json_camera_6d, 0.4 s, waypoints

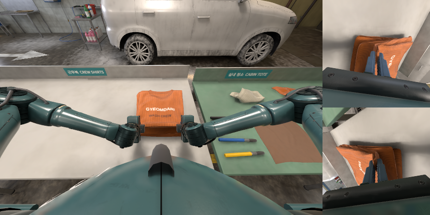R 110 89 580, -2 0 100, 1 100 0, 7. L -118 92 579, -1 0 100, -2 -100 0, 7. Base. Head 0 48. Camera 1392, 0 -67 -74
{"right": {"position": [0.110, 0.089, 0.580], "rotation": [1.000, -0.014, 0.023, 0.014, 1.000, 0.001], "gripper": 0.007}, "left": {"position": [-0.118, 0.092, 0.579], "rotation": [-1.000, 0.017, -0.014, -0.017, -1.000, -0.002], "gripper": 0.007}, "base": [0.000, 0.000, 0.000], "head": [0.000, 0.837]}

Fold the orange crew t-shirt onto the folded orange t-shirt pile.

{"right": {"position": [0.111, 0.107, 0.581], "rotation": [1.000, -0.016, 0.024, 0.016, 1.000, 0.001], "gripper": 0.005}, "left": {"position": [-0.118, 0.110, 0.581], "rotation": [-1.000, 0.018, -0.014, -0.018, -1.000, -0.002], "gripper": 0.005}, "base": [0.000, 0.001, 0.000], "head": [-0.003, 0.836]}
